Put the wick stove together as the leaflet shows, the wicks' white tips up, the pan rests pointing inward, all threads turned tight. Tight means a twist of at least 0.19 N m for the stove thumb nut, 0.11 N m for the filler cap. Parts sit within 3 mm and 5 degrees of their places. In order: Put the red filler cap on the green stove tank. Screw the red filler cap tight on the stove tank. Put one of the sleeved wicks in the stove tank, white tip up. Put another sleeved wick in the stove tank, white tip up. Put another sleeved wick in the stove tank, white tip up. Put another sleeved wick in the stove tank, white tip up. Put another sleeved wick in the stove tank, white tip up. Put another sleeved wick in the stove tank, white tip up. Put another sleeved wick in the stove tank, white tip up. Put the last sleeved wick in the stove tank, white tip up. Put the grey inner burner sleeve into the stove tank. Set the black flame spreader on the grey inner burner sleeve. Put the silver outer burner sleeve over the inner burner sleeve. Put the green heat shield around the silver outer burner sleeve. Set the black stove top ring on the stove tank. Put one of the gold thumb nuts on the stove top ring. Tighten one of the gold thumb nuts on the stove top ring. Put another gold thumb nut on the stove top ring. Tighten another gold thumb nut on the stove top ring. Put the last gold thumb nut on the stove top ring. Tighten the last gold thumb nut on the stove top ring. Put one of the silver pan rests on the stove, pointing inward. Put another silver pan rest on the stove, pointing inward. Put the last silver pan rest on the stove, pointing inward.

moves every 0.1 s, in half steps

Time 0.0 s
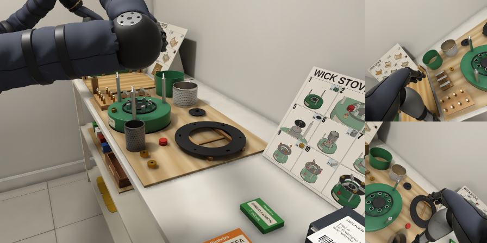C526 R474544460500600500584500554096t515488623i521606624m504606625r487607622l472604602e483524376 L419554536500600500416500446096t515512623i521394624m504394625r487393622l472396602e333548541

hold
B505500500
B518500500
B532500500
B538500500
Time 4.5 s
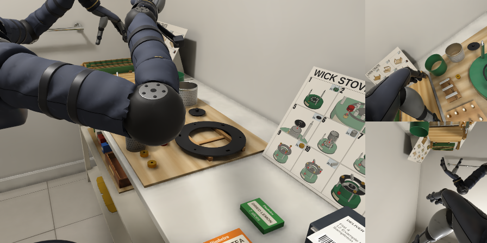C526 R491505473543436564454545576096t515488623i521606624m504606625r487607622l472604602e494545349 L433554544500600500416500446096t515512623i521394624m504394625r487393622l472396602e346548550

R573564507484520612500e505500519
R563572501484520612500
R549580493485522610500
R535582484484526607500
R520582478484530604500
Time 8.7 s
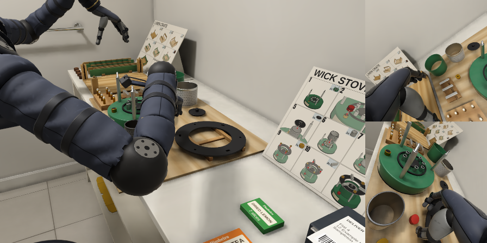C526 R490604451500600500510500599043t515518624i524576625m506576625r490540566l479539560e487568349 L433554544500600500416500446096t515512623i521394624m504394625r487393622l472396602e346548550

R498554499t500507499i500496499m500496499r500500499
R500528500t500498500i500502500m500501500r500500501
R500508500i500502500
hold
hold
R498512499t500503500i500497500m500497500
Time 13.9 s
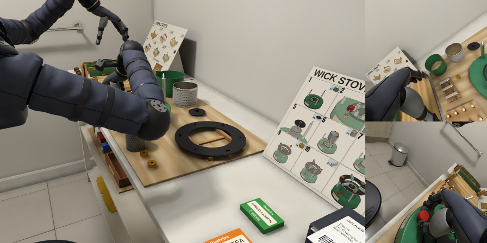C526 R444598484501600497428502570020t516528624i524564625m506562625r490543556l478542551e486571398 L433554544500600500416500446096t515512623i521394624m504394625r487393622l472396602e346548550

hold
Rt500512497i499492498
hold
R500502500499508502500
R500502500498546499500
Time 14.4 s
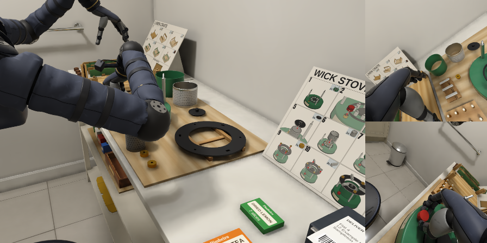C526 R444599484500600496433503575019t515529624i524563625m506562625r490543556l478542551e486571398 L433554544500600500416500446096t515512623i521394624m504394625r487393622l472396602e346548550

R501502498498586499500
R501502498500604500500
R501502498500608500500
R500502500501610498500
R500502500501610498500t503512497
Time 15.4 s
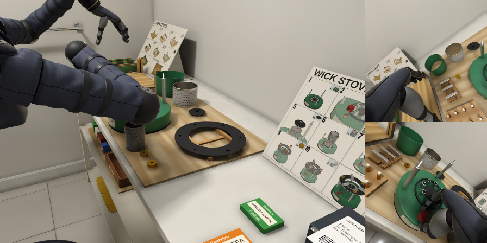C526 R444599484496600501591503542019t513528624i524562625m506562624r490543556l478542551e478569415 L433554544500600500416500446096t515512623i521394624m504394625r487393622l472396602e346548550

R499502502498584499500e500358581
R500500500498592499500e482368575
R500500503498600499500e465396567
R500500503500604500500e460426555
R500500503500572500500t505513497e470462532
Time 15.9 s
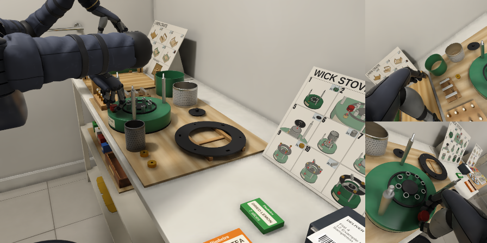C526 R444599484499600504590502457019t513528624i524563625m505562625r490543556l478542551e473539433 L433554544500600500416500446096t515512623i521394624m504394625r488393622l472396602e347549550

R500500503499530502500 Le498494499
hold
hold
R502500504500498500500t504511497
R500500503500490500500t502505499i500497499m500498499e500490500
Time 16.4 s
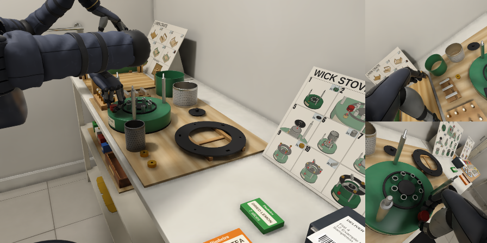C526 R444599484499600503588502453019t514528624i524563625m505562625r490543556l478542551e472539435 L433554544500600500416500446096t515512623i521394624m504394625r487393622l472396602e346548550

R500500503500454500500t500499500i500501500m500501500e515490487 Le500500500
R500502503502416501500t500498500i500502500m500502500e534496466
R500500503502398501500t500497500i500503500m500503500e543512452
R502498501500394500500e549504441 Le500498500
R498500499501396498500t500498500
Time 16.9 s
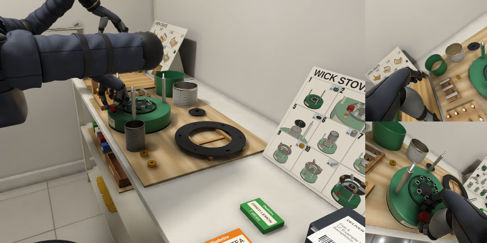C526 R444599484497600500595503532026t514525624i524567625m505566625r490543556l478542551e480538425 L433554544500600500416500446096t515512623i521394624m504394625r487393622l472396602e346548550

R497500498502396501500t500499500i500502500m500502500e552488424
R498498499502396501500t501500500r500498503l500499501
R501498498502394501500m501502500r500499503l501498505
R500498497500394500500r500498506l500499504e536478419
R498500499502398501500r500499504l500499503
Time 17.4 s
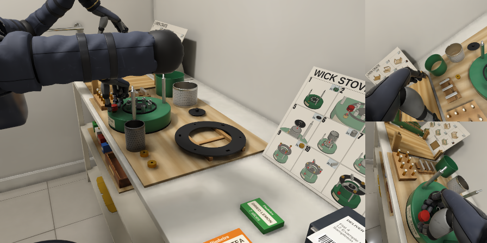C526 R444599483498600497524503597029t515525624i524568625m506568625r490541561l478540555e492534404 L433554544500600500416500446096t515512623i521394624m504394625r487393622l472396602e346548550

R500498500500410503500l500500502e515470451
R500500500500422503500r500500502 Le500498500
R500498500500428503500r500500502l501500502
R502496501502432501500r500500502
R502498501502434501500r500500502l500500502e502520497
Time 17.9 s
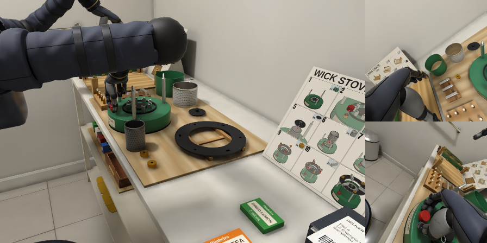C526 R444598483500600496454503589029t515525624i524568625m506568625r490541564l479540558e494527398 L433554544500600500416500446096t515512623i521394624m504394625r487393622l472396602e346548550

R500498503502434501500e503562502
R500500500500424500500r500499501e496600512
R501500498500414500500r500499501l501499501
R501502498500406500500
R499500502500400500500
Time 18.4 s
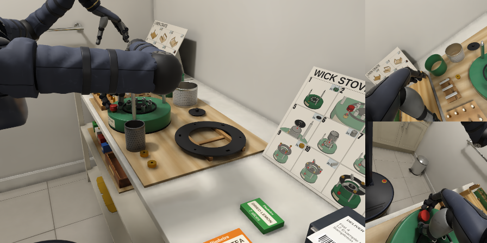C526 R444598483502600497405503531029t515525624i524568625m506568625r490540566l479539560e492545404 L433554544500600500416500446096t515512623i521394624m504394625r487393622l472396602e346548550

R499500502500396500500
R500500503500394500500
R500500500498422499500
R500500500500466497500e483488528
R501500498500492497500
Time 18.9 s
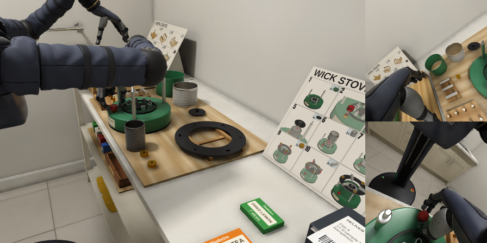C526 R444598484502600499406502467029t515525624i524568625m506568625r490540566l479539560e483547420 L433554545500600500416500446096t515512623i521394624m504394625r487393622l472396602e346548550

R501500498
hold
Rt500504500i500495500m500496500
R500500500501502498500
Rt500504500i500495500m500496500
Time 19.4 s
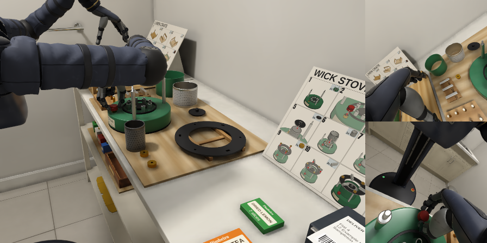C526 R444598484503600499406503467023t515527624i524565625m506565625r490540566l479539560e483546421 L433554544500600500416500446096t515512623i521394624m504394625r487393622l472396602e346548550

R501500498500504500500t500499500i499500500m500499500
Rt500504499i499498499m500499499l500500499
R502500501500504500500t501510498i499495499m500496499r500500497l500500498
R500500500500532500500t501511497i499494498m500495498l501500497
R500500500500574500500i499493498r500500497
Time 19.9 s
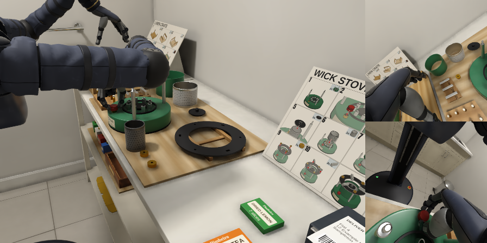C526 R444599484503600498401503486020t515529624i524564625m506564625r490540563l479539557e484547418 L433554545500600500416500446096t515512623i521394624m504394625r487393622l472396602e346548550

R501500498500600500500t501511497i499492498m500494498r500500497l501501497e542498424
R501500498500608500500r500500497
R500498500502600501500t502512497r500500497l500500498e534476425
R500498500503588500500m499493498r500500497l500500498e524456447
R500500500500582500500t502513497l500500498
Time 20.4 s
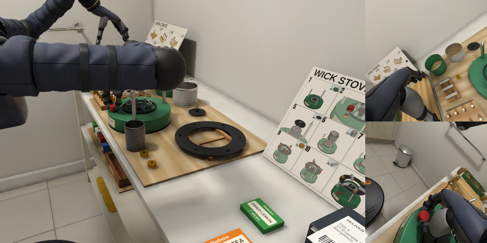C526 R444599484501600496429503570020t515529624i524563625m506564625r491540559l479539554e494542399 L433554544500600500416500446096t515512623i521394624m504394625r487393622l472396602e346548550

R500500500500578500500r500501498l500501498
R500500500502574501500e505492481
R500500500500574500500e500536490
R500500500500582500500m500495498r499501499l500501499e492582497
R500500500500594500500
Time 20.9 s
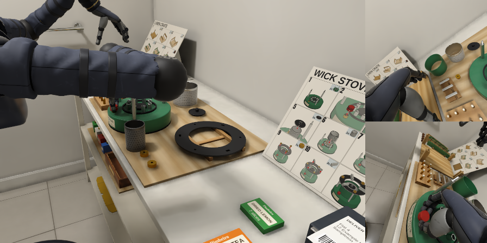C526 R444599484498600497486503599020t514529624i524563625m506564625r490541557l479541552e495546395 L433554544500600500416500446096t515512623i521394624m504394625r487393622l472396602e346548550

R502500501500602500500
R502500501498608499500t503513497r500502499l500501499
R502500501498610499500e463522583
R500500500498610499500e456508592
R500500500498610499500e453478595
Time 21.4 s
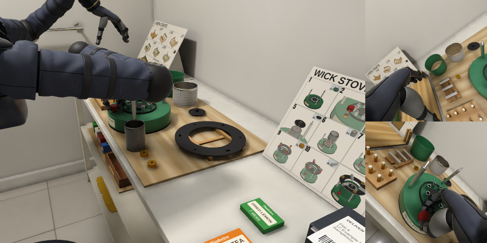C526 R444599484495600501582504557020t514529624i524563625m506564625r490543556l478542551e486553412 L433554544500600500416500446096t515512623i521394624m504394625r487393622l472396602e346548550

R500500500497610498500e450446596
R500500500497610498500e449452584
R500500500497608498500e449454572
R503498500498576499500e467456545
R501498498498532499500
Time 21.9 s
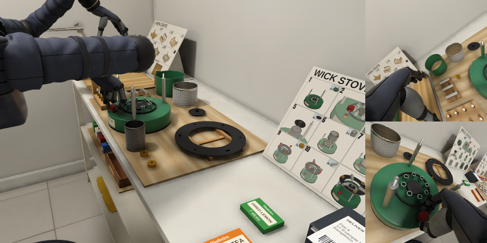C526 R444599484498600504597503476020t514529624i524563625m506564625r490543556l478542551e475541431 L433554544500600500416500446096t515512623i521394624m504394625r487393622l472396602e346548550

R501498498497508500500
hold
Rt503512496i499494498
Rt501506498i499497499m500498499
R500500500498496499500t500499500i500501500m500501500
R500500500500468500500t500498500i500502500m500502500
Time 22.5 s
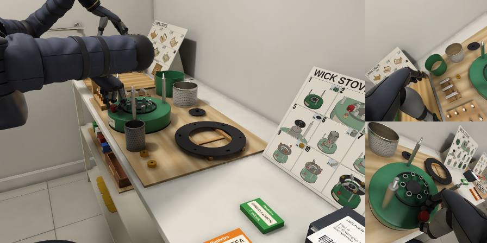C526 R444599484498600503598502479022t514527624i524564625m506565625r490543556l478542551e474541432 L433554544500600500416500446096t515512623i521394624m504394625r487393622l472396602e347548550

R500500500499430502500t500497500i500503500m500503500e532486466
R501500498499410502500t500497500i500503500m500503500e540492452
R500500497500404500500
R500500497500404500500i500503500r500500503l500498503
R501498498500404500500t501500500i500502500r500499504l500499503e544472428
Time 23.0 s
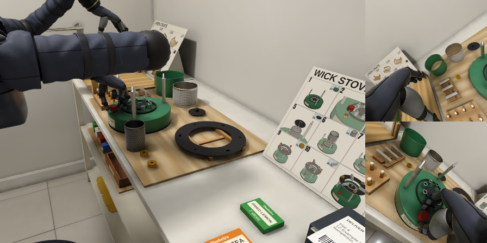C526 R444599484497600499580503560029t514524624i524568625m506568625r490543558l478541552e485536419 L433554544500600500416500446096t515512623i521394624m504394625r487393622l472396602e346548550

R500498500502402501500m501500500r500497505l501498506e543470422
R498500499502402501500r500498505l500499504
R500500497502404501500r500500504l500500503
R500500497500404503500r500501503l500500502
R502500501500414503500r500500502e512468459
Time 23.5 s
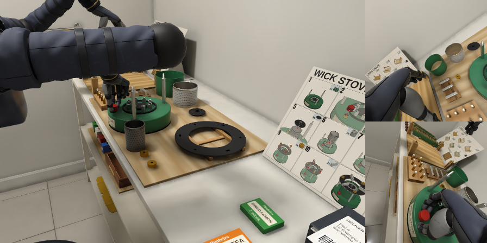C526 R444599483499600497501503600029t515524624i524569625m507568625r490541564l478540558e494530400 L433554544500600500416500446096t515512623i521394624m504394625r487393622l472396602e346547550

R502500501500428503500
R502498501499434502500m500501500r500499501l501500501
R502496501502436501500
R500498503502438501500r500500501e504532498
R502500501502438501500e504572501
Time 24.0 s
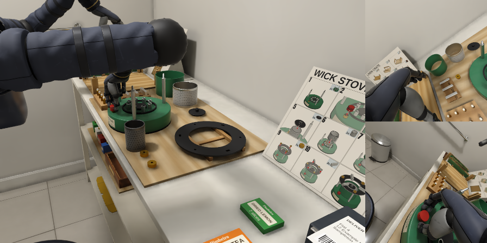C526 R444598484500600497443503582030t515524624i524569625m507569625r490540566l479540559e494528398 L433554544500600500416500446096t515512623i521394624m504394625r487393622l472396602e346548550

R500502500500430500500e498592509
R501502498500418500500
R500500500500408500500
R499500502500404500500
R499500502500402500500e465510574
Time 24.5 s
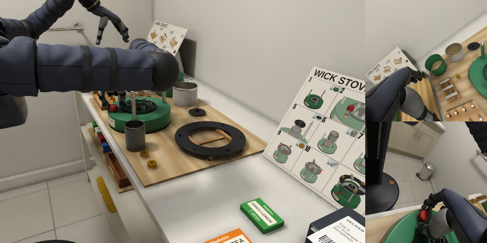C526 R444599483502600498401502515030t515524624i524569625m507569625r490540566l479540559e490545407 L433554544500600500416500446096t515512623i521394624m504394625r487393622l472396602e346548550

R499500502501402498500
R500500500500424497500
R500500500498464499500
hold
hold
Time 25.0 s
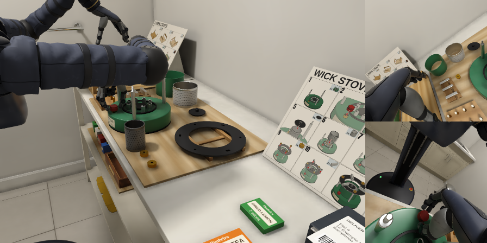C526 R444599484502600499404502471030t515524624i524569625m507569625r490540566l479540559e484545420 L433554544500600500416500446096t515512623i521394624m504394625r487393622l472396602e346548550

hold
hold
Rt500504500i500495500m500496500
R500500500501502498500m500495500
Rt500504500i500494500m500495500
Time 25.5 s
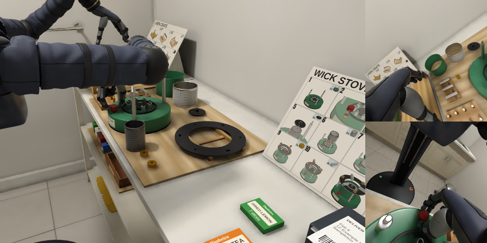C526 R444599484503600499404503472023t515527624i524565626m507566625r490540566l479540559e484545419 L433554544500600500416500446096t515512623i521394624m504394625r487393622l472396602e346548550

R501500498500504500500t500504500i500499500m500498500
Rt500502499i500498499
R500500500500510500500t501507498i499495498m500496498r500500498l500500499
R500500500500546500500t502512497i499492498m499493498r500500497l500500497e522496466
R500500500500586500500t502513496m499493497r500500497
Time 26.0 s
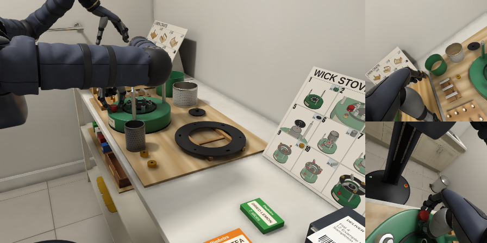C526 R444599484503600498400503497020t515529624i524564625m506564625r490540564l479540557e486545416 L433554544500600500416500446096t515512623i521394624m504394625r487393622l472396602e346548550

R501500498500602500500t502513497i499492498r500500497l501500498
R500500500502604501500m500494498r500500497l501501498e534478428
R499500502502594501500r500500497l500501498
R500498500502584501500r500500497l500500498e518444458
R500498500500578500500t502513496i498493498r500500497l500500498
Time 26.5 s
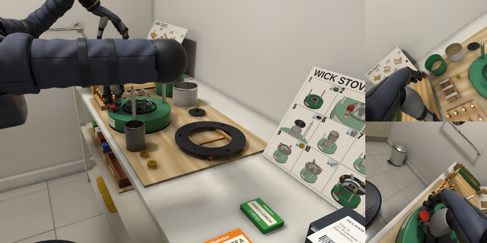C526 R444599484500600496435503576020t515529624i525563625m506564625r490540559l479540554e494537399 L433554544500600500416500446096t515512623i521394624m504394625r487393622l472396602e346548550

R499500502500572500500e505456484
R500500500500568500500r500501498l500501498e504504488
R500500500500572500500e502550491 Le497496500
R499500502500584500500e496582502
R500500503500594500500r499501499l500501499
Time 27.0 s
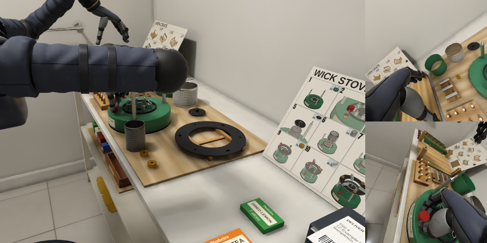C526 R444599484497600497501503600020t514529624i524563625m506564625r491541557l478541552e495542396 L433554544500600500416500446096t515512623i521394624m504394625r487393622l472396602e346548550

R500500503500602500500
R500500503501606498500
R500500503500606497500t502514496r500502499e463518583
R500500503498606499500e456508588
R500500503498606499500e448490592
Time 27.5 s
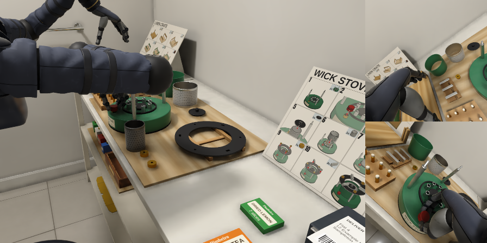C526 R444599484496600501584503554020t513528624i524562625m506563625r490543556l478542551e487549414 L433554544500600500416500446096t515512623i521394624m504394625r487393622l472396602e346548550

R502500501498608499500e448476586
R502500501497608498500e448480576
R502498501496600499500e451468566
R502498501498562499500t505515497i499495499e473464537
R502498501498522499500
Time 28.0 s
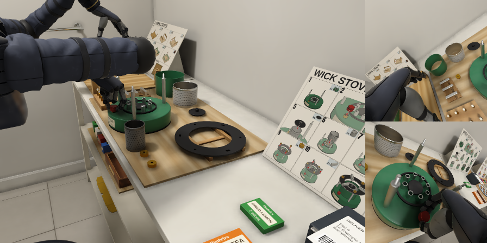C526 R444599484498600504598502480020t512529624i524562625m506564625r490543556l478542551e475542431 L433554544500600500416500446096t515512623i521394624m504394625r487393622l472396602e346548550

hold
hold
R502500501t504511497i499496498m500496498
R502500501497490500500t501504499i500499499m500498499
R502500501499454502500t500499500i500501500m500501500
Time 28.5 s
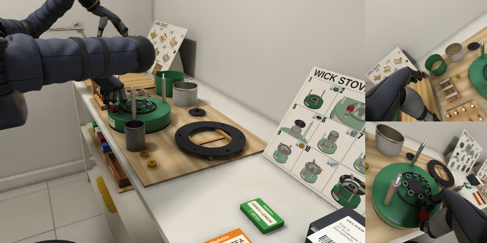C526 R444599484498600503599503487021t513528624i524563625m506565625r490543556l478542551e475541431 L433554544500600500416500446096t515512623i521394624m504394625r487393622l472396602e346548550

R502500501500416500500t500498500i500502500m500502500
R500500500498396499500t500497500i500503500m500503500
R497500498498394499500t500497500i500504500m500504500e550484430 Le500502500
R498500496499394502500m500502500
R500500497499394502500t500499500i500503500m500501500r500499502l500499501
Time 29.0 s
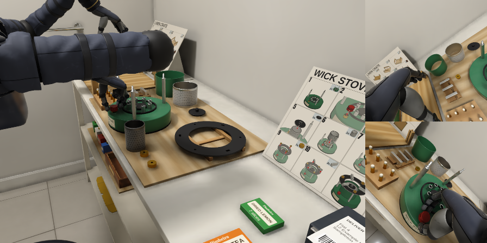C526 R443599484496600499568503574030t513524624i524568625m506569625r490543556l478542551e487536415 L433554544500600500416500446096t515512623i521394624m504394625r487393622l472396602e346548550

R500500497500394500500t501500500r500496503l501498505e540482417
R500500497500396500500t502501500i500501500r500499505l500499503
R500500497500406500500r500499503l501498505
R500500497500416503500r500501505l500499504e510470465
R501500498500422503500
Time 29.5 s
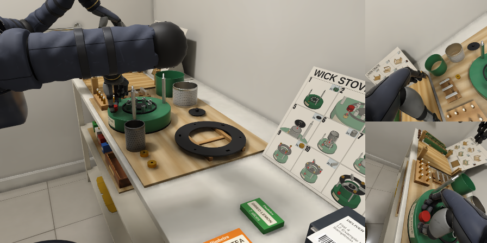C526 R443599483499600497493503600030t515525624i524569625m506569625r490541562l479539557e494529399 L433554544500600500416500446096t515512623i521394624m504394625r487393622l472396602e346548550

R503500500502428501500r500501503l500500502
R503500502502434501500r500500502e501504496
R503498502499436502500l501500501
R502498501499430502500r500499501e499566507 Le503504500
R500498500500426500500r500499501e496594512
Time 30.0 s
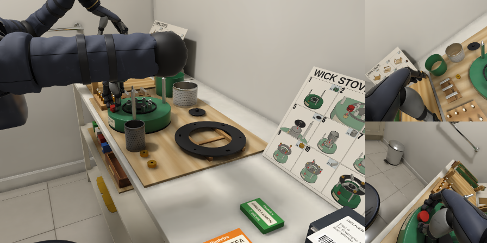C526 R444599484501600496428503569029t515525624i524569625m506569625r490541566l479539559e494534399 L433554544500600500416500446096t515512623i521394624m504394625r487393622l472396602e347549550

R500502497500420500500
R501502498500408500500
R502500501500398500500
R500500503500394500500
R500500503500410500500e460498573
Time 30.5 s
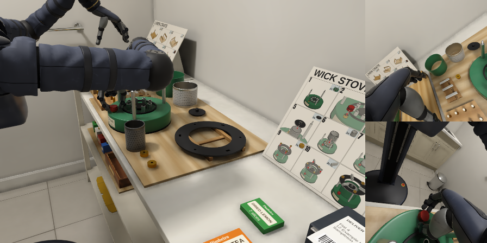C526 R444599484502600499401502487029t515525624i524569625m506569625r490540566l479539559e487547414 L433554544500600500416500446096t515512623i521394624m504394625r487393622l472396602e347548550

R500500500500452500500
R501500498500486497500
hold
hold
R502500501500502500500t500505500i500496500m500495500
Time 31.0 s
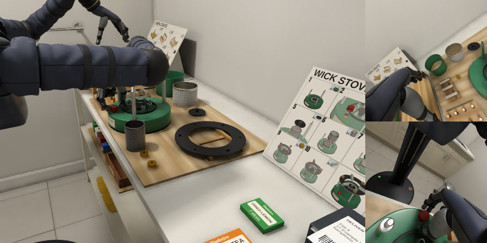C526 R444599484503600499403502474029t515525624i524569625m506569625r490540566l479539559e484546419 L433554544500600500416500446096t515512623i521394624m504394625r487393622l472396602e347549550

R499500502500504500500
R500500500t500505500i500495500m500495500
R501500498500502500500t501500500i500495500m501500500
R501500498500504500500t501503499i500499500m500498499
R500500500500512500500t501509498i499497499m500495498r500500498l500500499
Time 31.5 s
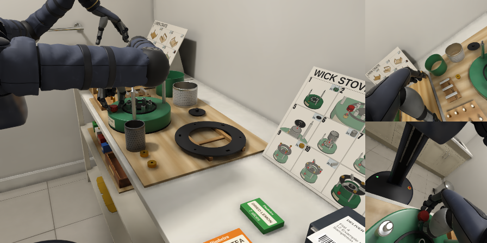C526 R444599484503600498402502478022t515528624i524565626m506565625r490540566l479539559e484546418 L433554544500600500416500446096t515512623i521394624m504394625r487393622l472396602e347549550

R500500500500546500500t501514496i499495498m500493497r500500497l500500497
R500500500500582500500r500500497e535496436
R501500498500600500500i499494499m500493498r500500497l501500497
R500500500501602498500t502513497r500500497
R500500500500592500500t502514496i499493498m499492497r500500497l501501498e526466441
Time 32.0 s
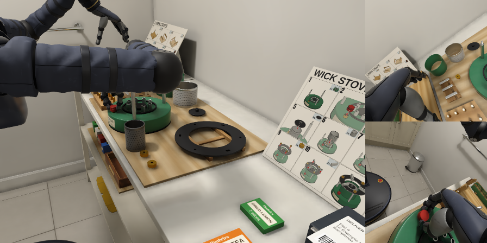C526 R444599484502600496416503555020t514529624i524564626m507564625r490540561l479540555e492544403 L433554544500600500416500446096t515512623i521394624m504394625r487393622l472396602e347548550

R500500500502582501500r500500497l500500498e517446462
R500500500502576501500l500500498
R498500499502572501500r500501497l500500498e506466482
R497500500500570500500e503508490 Le500502500
R497500500500572500500e501542493
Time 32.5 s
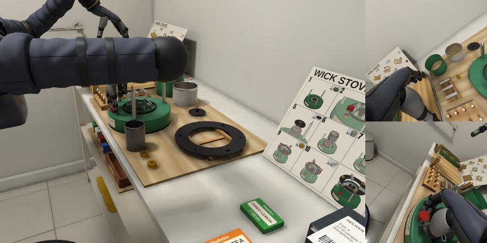C526 R444599484499600497471503596020t514529624i524564625m506564625r491541557l479540552e495536396 L433554544500600500416500446096t515512623i521394624m504394625r487393622l472396602e347549550

R499500502500580500500t504515496r499501499l500501499
R500500503500586500500
R500500503500594500500
R500500503500600500500r500502499l500501499
R500500503498604499500e464526581
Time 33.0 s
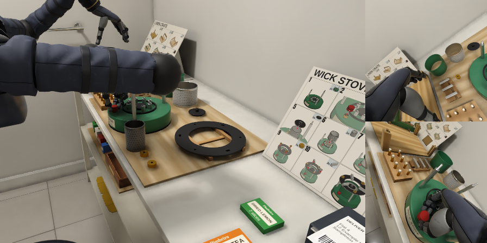C526 R444599484496600499554503584020t515529624i524564625m506563625r490543556l478542551e492546404 L433554544500600500416500446096t515512623i521394624m504394625r487393622l472396602e346548550

R500500503498606499500
R500500503498606499500e449514587
R500500503498604499500e448486586
R500500503497604498500e447484578 Le496494502
R500500503497600498500e454468565
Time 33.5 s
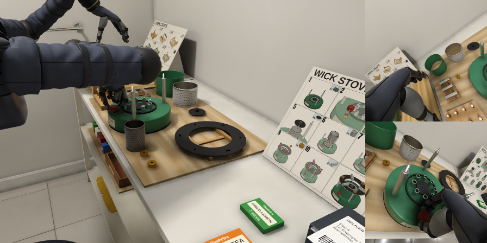C526 R444599484497600503600503503020t514529624i524563625m506564625r490543556l478542551e479547425 L433554544500600500416500446096t515512623i521394624m504394625r487393622l472396602e347548550

R502498501498566499500e471464541
R502498501498526499500
R502498501497506500500
hold
Rt505512497i499496499m500495499
Rt502505499i500498499m500498499
